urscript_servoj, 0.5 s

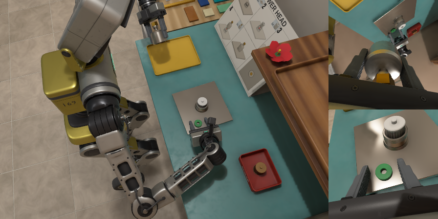R joints 7 53 -8 109 -75 79 -67, 373 -206 30, 4 82 -57, 100 -5 0, 53. L joints 53 81 -43 136 -54 55 92, 307 130 191, 7 -82 -57, 70 -36 61, 58. Torso joints 346. Base. Camera 173 -593 1034, 7 43 -90, 96 -27 -5
servoj([0.1270, 0.9228, -0.1395, 1.8970, -1.3028, 1.3809, -1.1665]) # right
rq_move(133) # right
servoj([0.9194, 1.4167, -0.7516, 2.3744, -0.9459, 0.9555, 1.6104]) # left
rq_move(120) # left
set_torso([0.346])
set_base([0.000, 0.000, 0.0000])

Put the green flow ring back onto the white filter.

servoj([0.1320, 0.9268, -0.1367, 1.9028, -1.2984, 1.3836, -1.1571]) # right
rq_move(255) # right
servoj([0.9196, 1.4174, -0.7509, 2.3746, -0.9449, 0.9556, 1.6101]) # left
rq_move(143) # left
set_base([0.000, 0.000, -0.0001])
